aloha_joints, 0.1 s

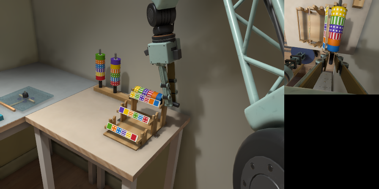R joints 47 44 105 -16 42 -35, 473 -558 144, -24 -1 -97, 2 -100 0, 26. Torso joints 182. Base. Camera 100 252 596, 48 -76 -44, -83 -56 7
[0.814, 0.761, 1.833, -0.272, 0.731, -0.614, 0.15, 0.182, 0.000, 0.000, 0.000]

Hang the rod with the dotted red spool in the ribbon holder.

[0.815, 0.746, 1.831, -0.266, 0.748, -0.617, 0.15, 0.182, 0.000, 0.000, 0.000]
